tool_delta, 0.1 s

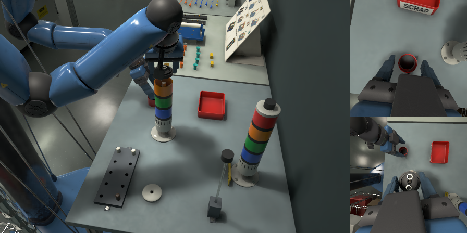R -25 410 633, -4 88 48, 100 0 9, 55. L -66 617 796, 48 88 -6, -13 0 -99, 68. Base. Camera 1503, 2 69 72, 100 -2 0

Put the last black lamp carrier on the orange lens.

R496499508502500498494 L500500500 B500500500
